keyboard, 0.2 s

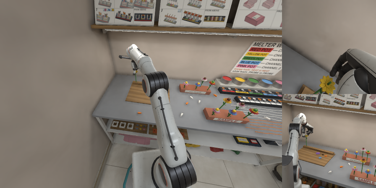R -55 530 850, 0 100 0, 19 0 98, 32, tips 23 29 158, 22 103 160, 9 62 104, -14 57 92, -30 55 82. Base. Camera 688, 0 71 71, 100 0 0

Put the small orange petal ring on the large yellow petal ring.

> r1 middle 0 0 1 ring 0 0 1
